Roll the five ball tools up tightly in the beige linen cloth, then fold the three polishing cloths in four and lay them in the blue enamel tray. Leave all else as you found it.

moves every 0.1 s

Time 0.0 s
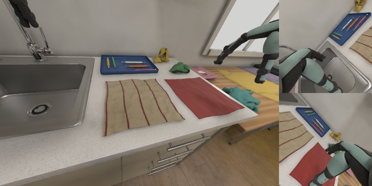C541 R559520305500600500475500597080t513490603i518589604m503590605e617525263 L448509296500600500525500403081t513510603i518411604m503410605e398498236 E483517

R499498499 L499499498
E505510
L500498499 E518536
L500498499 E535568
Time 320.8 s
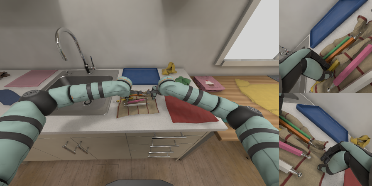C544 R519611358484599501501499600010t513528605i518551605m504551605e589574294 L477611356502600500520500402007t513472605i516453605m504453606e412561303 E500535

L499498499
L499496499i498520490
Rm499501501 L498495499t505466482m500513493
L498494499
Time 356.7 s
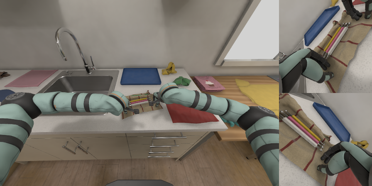C544 R522611344500600500487500599013t513526605i518552605m503553605e594571291 L478611332500600500499500400014t513474604i518447605m504447605e403561299 E500535

R500502499 L500501499
L500501499
hold
R500501499t500499500
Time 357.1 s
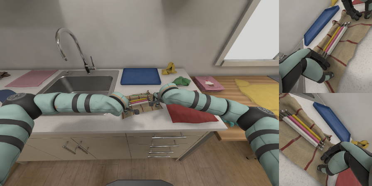C544 R522612344499600500487500599013t512527604i518552605m503553605e594572292 L478612333500600500499500400014t513474604i518447605m504447605e403561300 E500535

hold
Rm501500500 Li500499500
R500501497 L500500497t500497500i500502500m500501500
R500500493 L499500495t501493498i500504499m500502499
R499500491t500498501i500501501 L499500493t501493498i500505499
R499500491m500500501 L499500492t500496499i500503499
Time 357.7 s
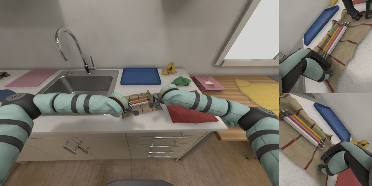C544 R522611342499600500487500599013t512527604i518553605m504553605e595572291 L478612331500600500499500400006t513468603i518450604m504448604e403561299 E500535

R500501491 L499499492t500500501i500501500
R500501491t501498500 L499499492t500502501i500499501m500500501
R499501491m499500500 L500499492t500503501
R499501491 L500499493
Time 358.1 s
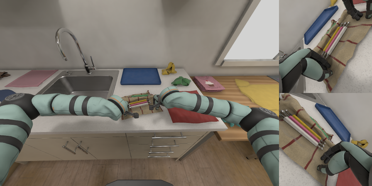C544 R521611339499600501487499599014t513526604i518553606m504552606e595572291 L477612328500600501499501400007t513469603i518450605m504449605e403561299 E500535

R500501491 L499500493m500501500
R500501490 L499500492
R499501490t500499500 L499500492t500501500
R499501491 L499500493
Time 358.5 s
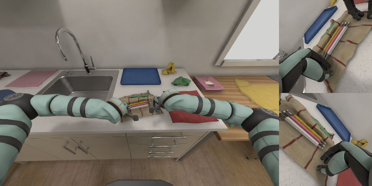C544 R521611335499600501487499599015t513525604i518553606m503552605e596572290 L477612325500600501499501400008t513470604i518450605m504449605e402561299 E500535

R499501491i500500499m500501499 L499500493
R499501491t499501500 L499500492i500499500
R499501493 L500500494
Ri500499500
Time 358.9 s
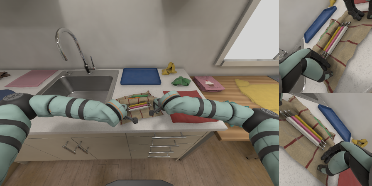C544 R521612332499600500487499599013t512527604i518553605m503553605e597572290 L477612323500600501499501400008t513470604i518449605m504449605e402561299 E500535

Rt501503499i500497499m500498500
Rt501507498i500494499m501497500 Lt500501500
Rt501508498
hold
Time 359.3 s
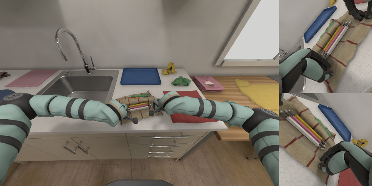C544 R521612332500600500487500599004t513533602i518548604m504550604e597572290 L477612323500600501499501400009t513471604i518449605m504449605e402560299 E500535

Rt500501500m500499500
Rt500498501
Rt500496502i500501501
Ri500502501m500500501
Rt500497501
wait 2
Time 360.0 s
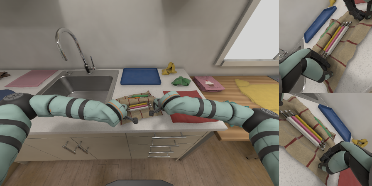C544 R521612332500600500487500599004t513532604i518548604m504549605e597572290 L477612323500600501499501400009t513471604i518449605m504449605e402561299 E500535

R500500497t500498501 L499500498
R500500494500501499500 L499500497
R500500492500502499500 L499500496
R499500492500502500500 L499500496
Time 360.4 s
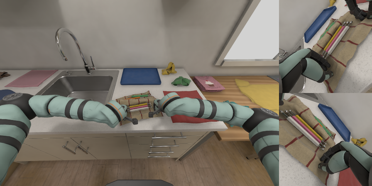C544 R521612330500600500489500599005t513532604i518549605m504550605e596572290 L476612322500600501499501400009t513471604i518449605m504449605e402560299 E500535

R499500493500502500500 L499500496
R499500493500502500500 L499500496
R499500492500502500500 L499500496
R499500492499502500500 L498500496
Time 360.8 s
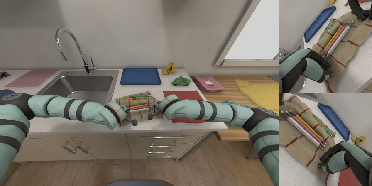C544 R520612327500600501492499600005t513532604i518549605m504550605e596572290 L476612320500600501499501400009t513471604i518449605m504449605e401560299 E500535

R499500492499502500500 L498500496
R499500492500502500500 L499500496
R499500492500502500500 L499500496
R499500493500502500500 L499500496
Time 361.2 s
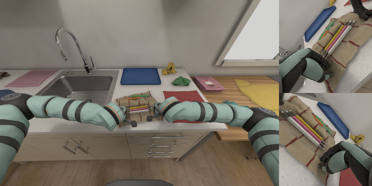C544 R520612325500600500495500600005t513532604i518549605m504550605e596572291 L475612319500600501499501400009t513471604i518449605m504449605e401560298 E500535

R499500493500502500500 L499500496
R499500492500502500500 L499500496
R499500494 L499500497
hold
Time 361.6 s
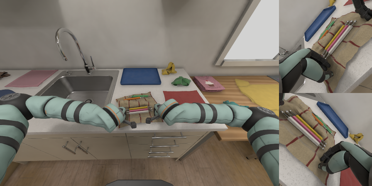C544 R520612323500600501497499600005t513532604i518549605m504550605e595572291 L475612318500600501499501400009t513471604i518449605m504449605e401560298 E500535

hold
L500493499
L500487500
L500484500t500503501i500499501m500498501
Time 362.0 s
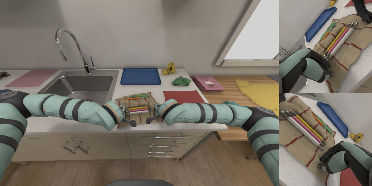C544 R520612322500600500497500600005t513531604i518549605m504550605e595572291 L475609318500600500499500400009t513471604i518449605m504449605e401558298 E500535

L500484502
L497486511i500499500m500498500
L494488520
L493488525
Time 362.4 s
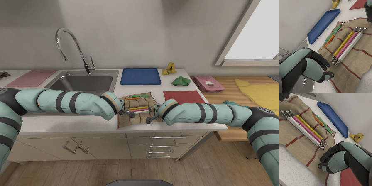C544 R520612322500600500497500600005t513532604i518549605m504550605e595572291 L474603325500600500499500400014t513474605i518448605m504447605e399554298 E500535

L493488526
L493489525
L494490524
L494494524500497500500
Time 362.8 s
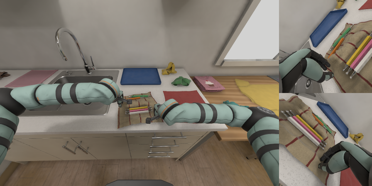C544 R520612322500600500497500600005t513532604i518549605m504550605e595572291 L471599335500600500499500400014t513474605i518448605m504447605e397553297 E500535

L494499523500493500500
L494501522501491500500
L494501522501491500500
L494501523501492500500
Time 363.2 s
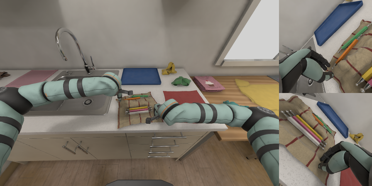C544 R520612322500600500497500600005t513531604i518549605m504550605e595572291 L468600347500600500513500401014t513474605i518447605m504447605e400554298 E500535

L494502523501492500500
L494502522501492500500
L494501520501492500500
L496500512500495500500
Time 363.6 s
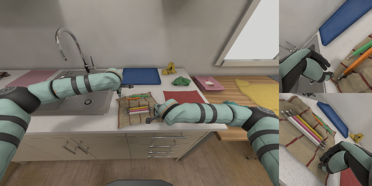C544 R520612322500600500497500600005t513531604i518549605m504550605e595572291 L466601356500600500524500403014t513474605i518447605m504447605e404555300 E500535

hold
hold
hold
L499503499t500497500i500501500
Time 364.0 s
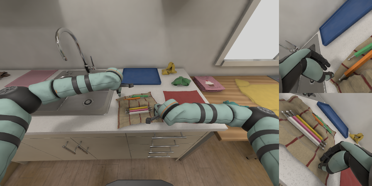C544 R520612322500600500497500600005t513531604i518549605m504550605e595572291 L465601357500600500525500403014t513474605i518448605m504447605e404555300 E500535

L498507499t500493498i500504499m500502499
L498509499t500498500i500502500m500502500
L498509500t500493498i500505499m500502500
L497509500t500501501i500501501
